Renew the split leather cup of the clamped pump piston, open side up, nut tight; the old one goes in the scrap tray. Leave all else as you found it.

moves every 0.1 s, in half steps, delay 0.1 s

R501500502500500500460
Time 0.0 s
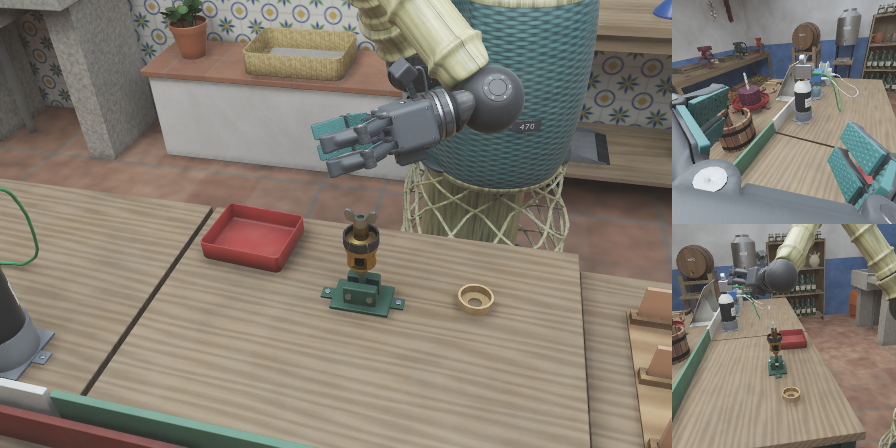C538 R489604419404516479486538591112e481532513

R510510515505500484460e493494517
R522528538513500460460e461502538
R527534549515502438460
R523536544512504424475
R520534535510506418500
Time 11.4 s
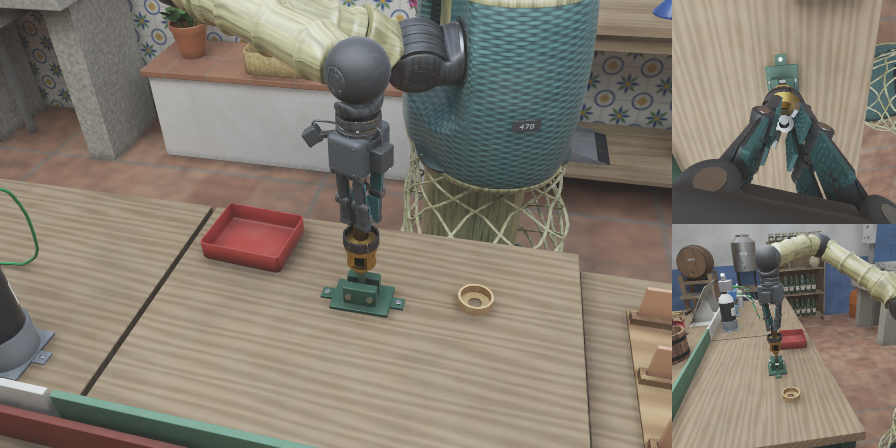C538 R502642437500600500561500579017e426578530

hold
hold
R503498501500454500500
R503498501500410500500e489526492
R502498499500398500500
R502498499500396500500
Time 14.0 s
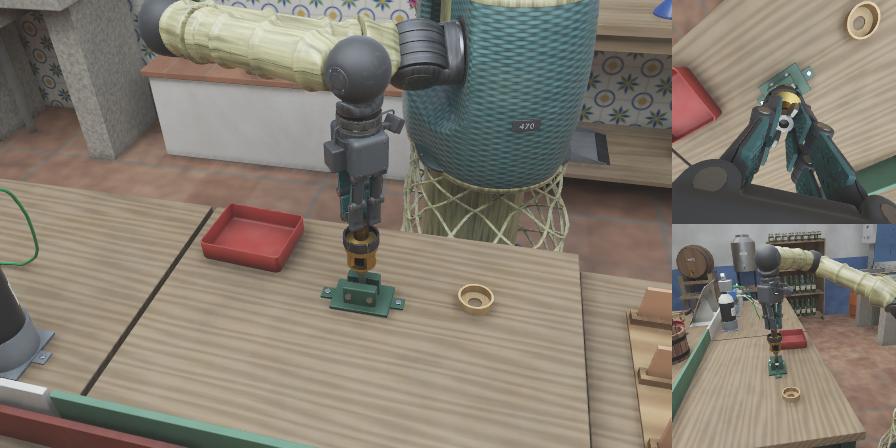C538 R502642437499600500560500420016e420598523

R504496500501400497500e497516495
R503496501499398498500
R503496501499400498500
R503496501500402500500
R503496501500402500500
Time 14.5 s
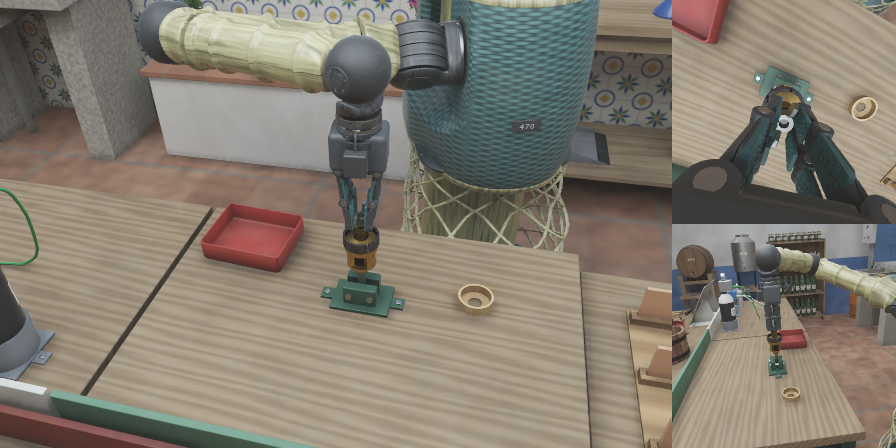C538 R502642437499600500600501502016e419601522

R503496501502402499500
R503496501502418499500
R503496501502440499540
R503496501499466498540
R502496499500488500540
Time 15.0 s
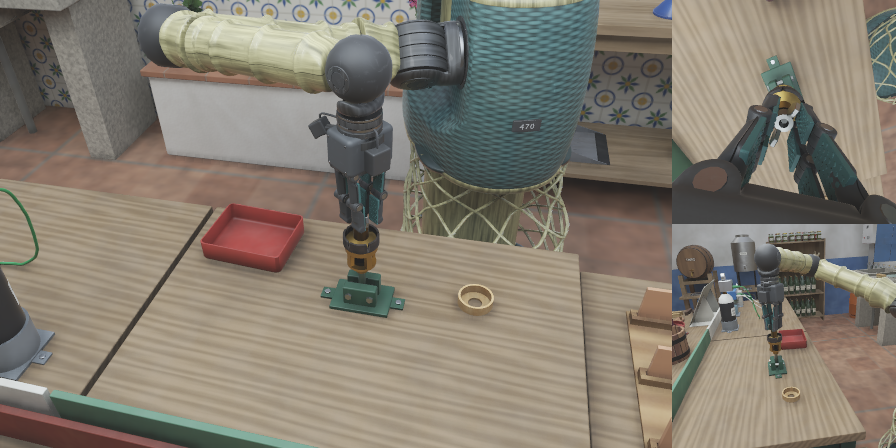C538 R502642437500600500578500563042e419603522

R500500500500498500521
hold
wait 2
R503498501
hold
hold
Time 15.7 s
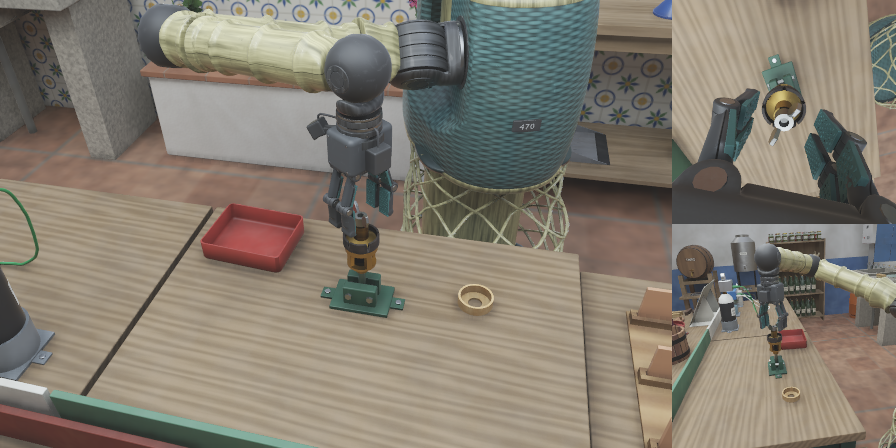C538 R502642437500600500577500564063e419603522

hold
R500500500500542500500
R500500500500584500500
R503498501501598502500e502496499
R503498501501600502500
R500500500500600500500
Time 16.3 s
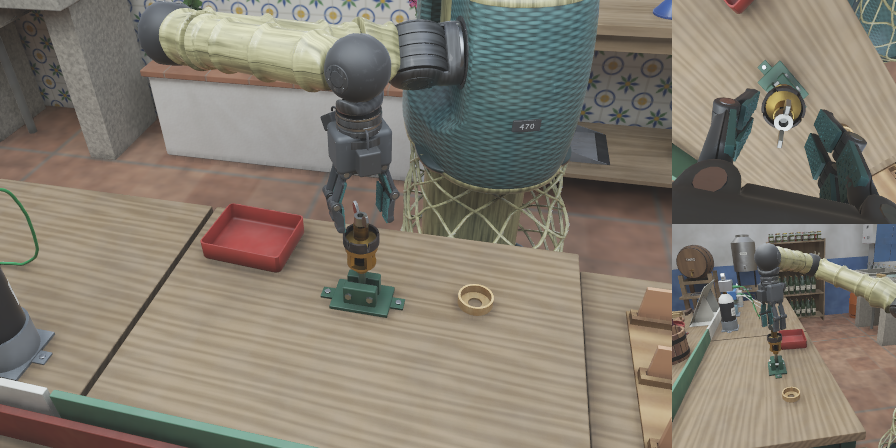C538 R502642437500600500600500500063e419602522

R500500500500600500500
R501498502500598500500
R503500501501598502500
R503500501499598503500
R502500499498598501500
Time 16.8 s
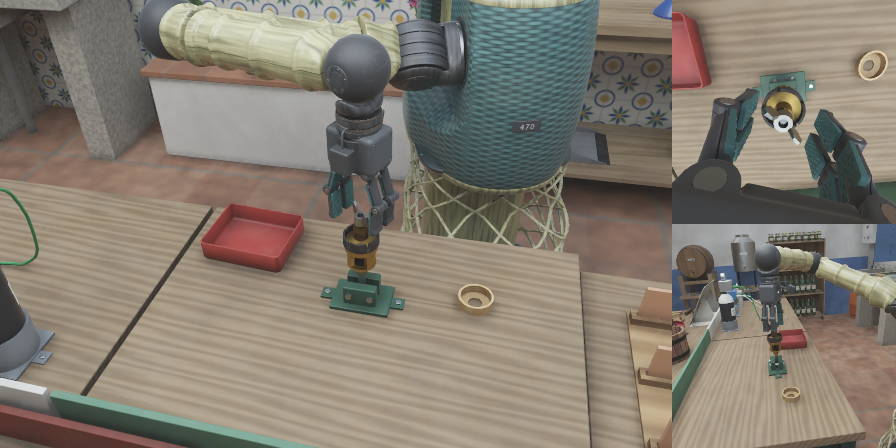C538 R502642437500600500558500418063e420598523

R500498500500598500500e499496503
R500498500500598500500
R503500501500600500500
R503498501500600500500
R501498502501598502500
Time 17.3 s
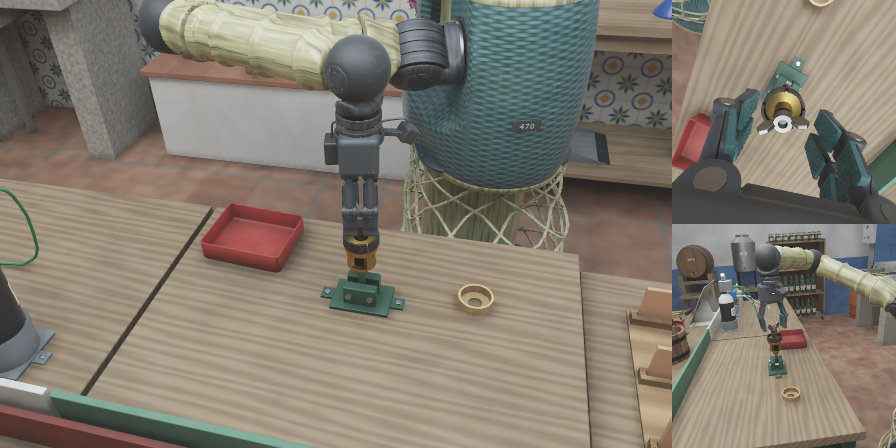C538 R502642437500600500476500403063e420596524

R500500500499598503500
R502500499498602501500
R501498502500604500500e502492504
R501498502500604500500
R502500499500602500500
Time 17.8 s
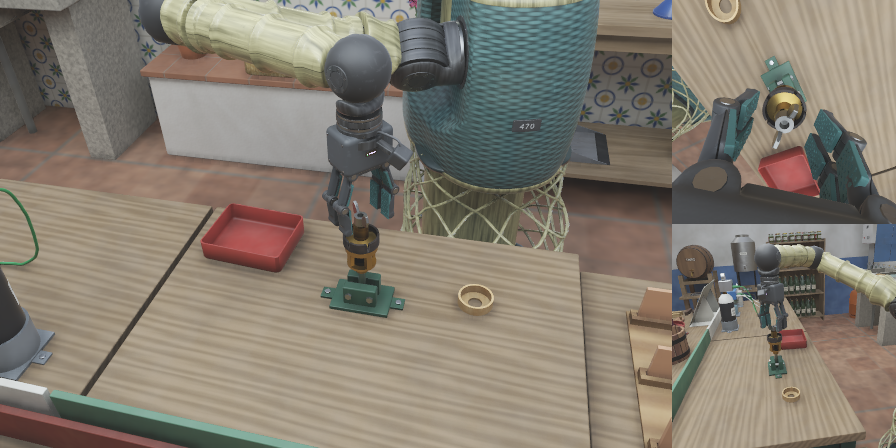C538 R502642437500600500406500466063e421592525

R502500499501602502500
R501500502501604502500
R501498502498604501500e504488507
R500498500498604501500
R502500499501604502500
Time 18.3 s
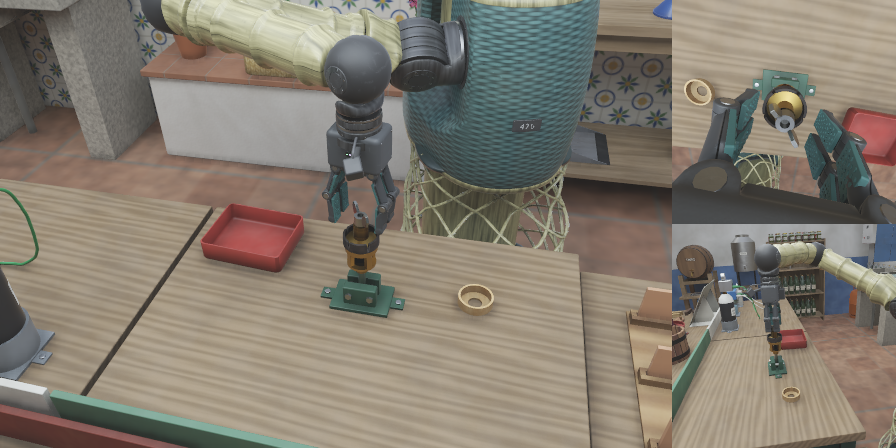C538 R502642437500600500420500560063e422588527

R503500501501602502500e506482503
R503498501498604501500
R500498500500604500500
R500500500500604500500
R503500501501600502460e507480505
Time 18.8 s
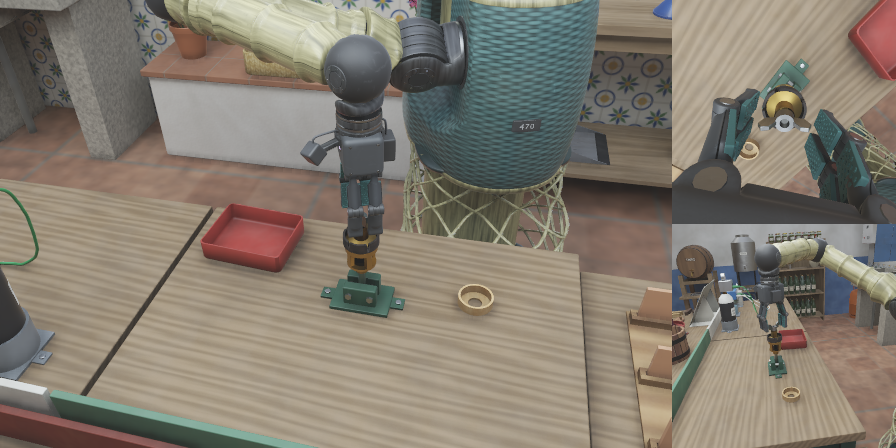C538 R502642437500600500507500600063e425582529

R503498501501584502460
R500500500500562500460
R500500500500534500462
hold
hold
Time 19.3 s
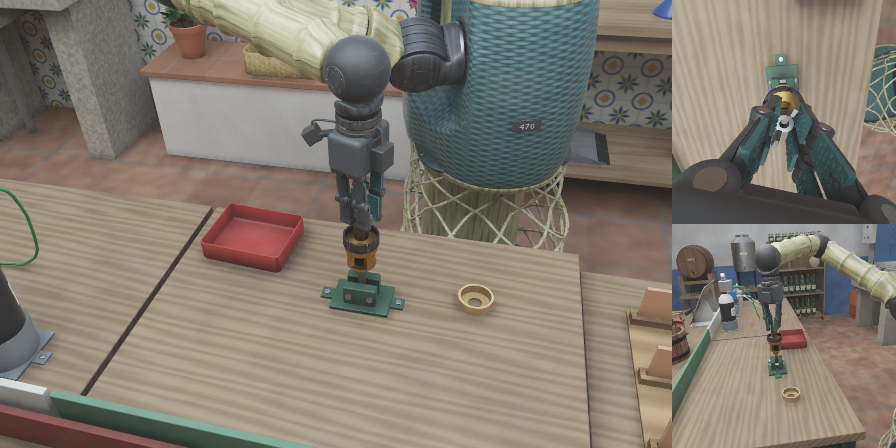C538 R502642437500600500561500579016e426579530

hold
hold
R503498501500456500500
R503498501500412500500
R503498501499398498500
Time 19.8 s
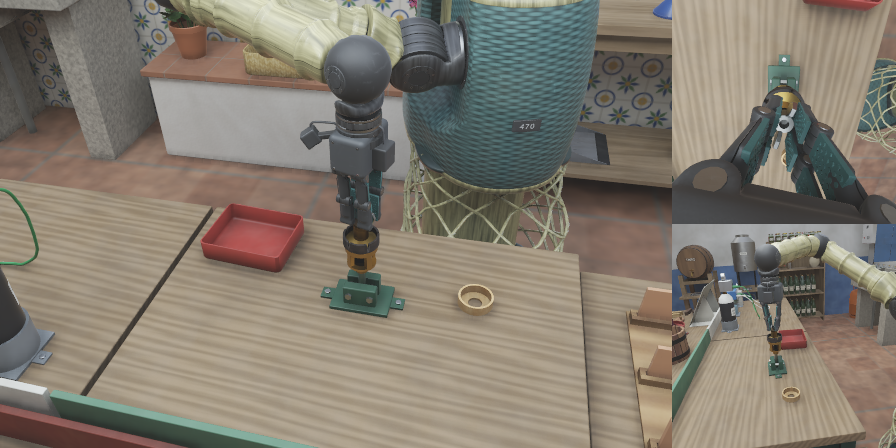C538 R502642437500600500533500594016e425580529

R503498501499394498500e489530492
R503498501500394500500
R502498499500396500500
R502498499501396497500
R502498499501394497500
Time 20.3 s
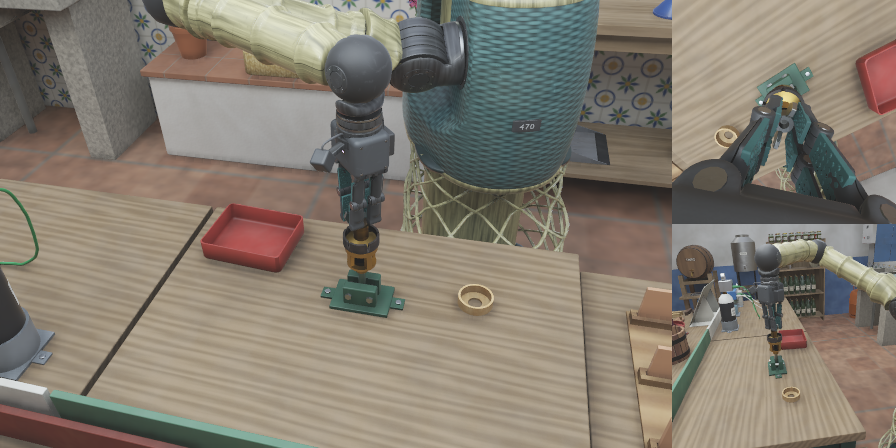C538 R502642437500600500438500579016e423587527

R503498501500396500500e494522492
R503498501500396500500
R503498501499396498500
R503498501499396498500
R503498501501396497500
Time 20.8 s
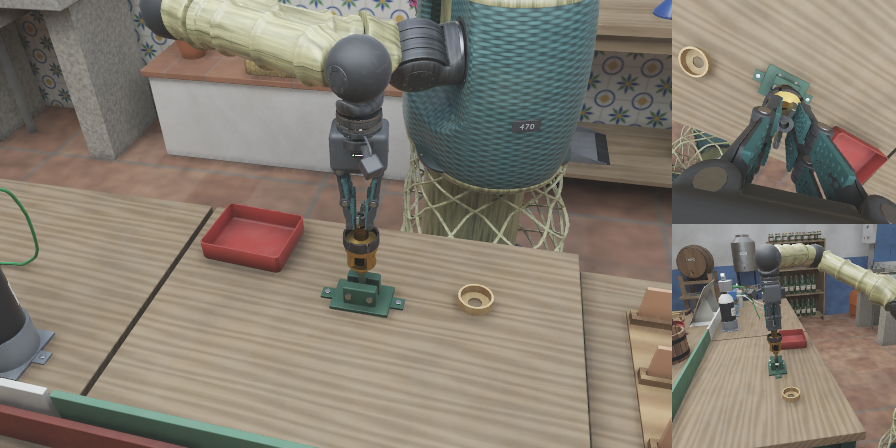C538 R502642437500600500400500490016e421592526

R502498499502398499500
R503498501500398500500
R503498501500398500500
R503498501502400499500e496518493
R503498501501402497500
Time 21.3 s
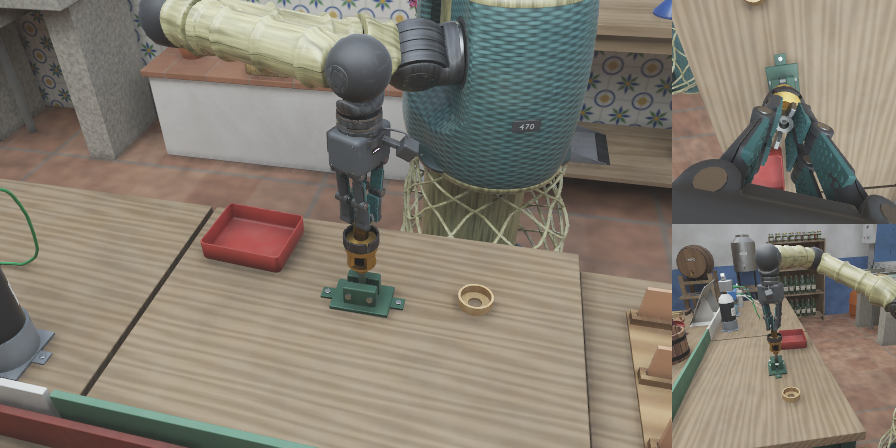C538 R502642437499600500452500412016e421595524

R502498499501402497500
R503496501500400500500
R503496501500400500500
R503496501500400500500
R503496501500402500500
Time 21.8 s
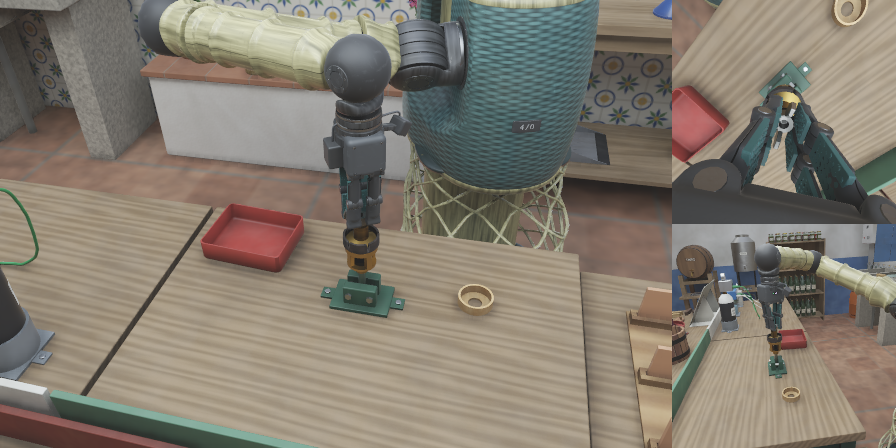C538 R502642437500600500544500410016e420598523

R502496499502400499500
R504496498502400499500
R504496500499402498500
R503496501499402498500
R503496501500402500500e497514495
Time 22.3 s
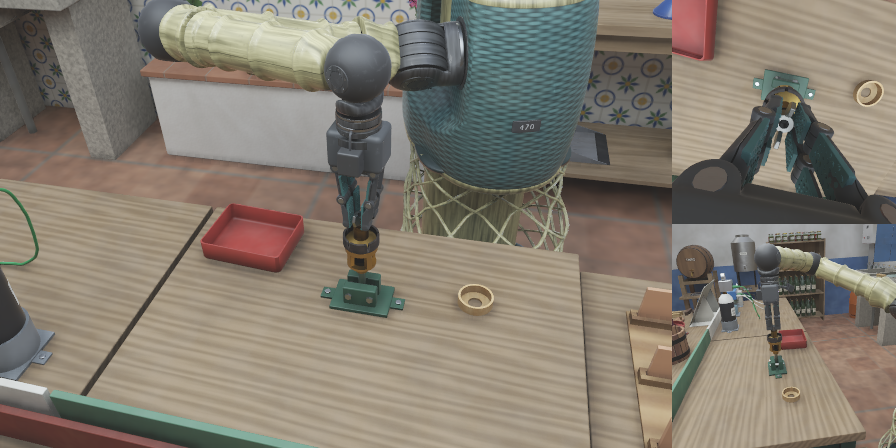C538 R502642437500600500599500483016e419601523

R503496501500400500500
R504496500499402498500
R504496500499420498500
R502496499502440499540
R503496501500466500540
